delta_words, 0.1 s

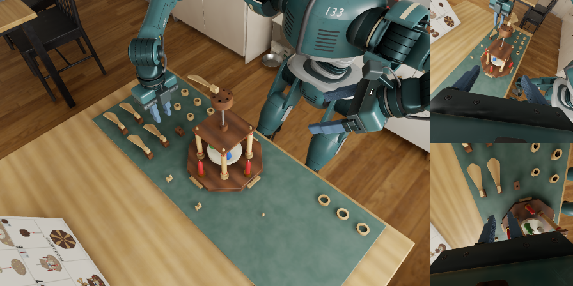R -177 649 604, 1 100 0, 71 0 70, 26. L 204 495 454, -69 62 38, 47 -1 88, 90. Base. Camera 833, -4 79 61, 100 5 0

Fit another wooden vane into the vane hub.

R left 16 down 50 away 16 cw 1 L right 0
